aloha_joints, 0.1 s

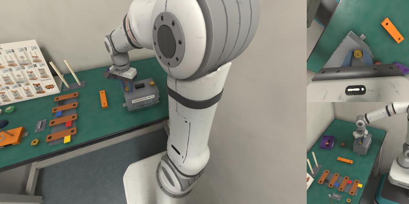R joints -13 5 114 0 61 57, 465 96 122, 1 -1 -100, 68 73 0, 31. Torso joints 348. Camera -4 124 555, 60 -22 -77, -34 -94 0
[-0.235, 0.091, 1.988, -0.008, 1.058, 0.992, 0.28, 0.348]

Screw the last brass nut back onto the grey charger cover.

[-0.234, 0.090, 1.990, -0.004, 1.055, 0.458, 0.28, 0.348]
